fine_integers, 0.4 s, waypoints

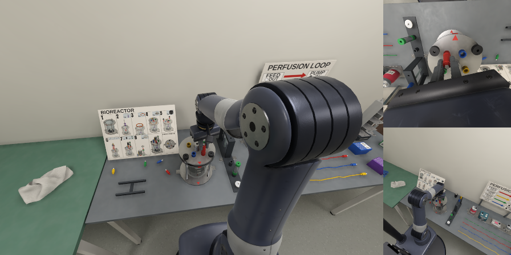R 435 43 249, -1 0 -100, -27 96 0, 17. Base. Head -7 44. Camera 23 144 763, 72 -8 -69, -11 -99 0
43522,4299,24887,4258,-31065,8,1727,0,0,0,-1147,7603

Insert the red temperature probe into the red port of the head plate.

43556,4323,24215,4265,-31094,-15,34,-2,-9,4,-1141,7604
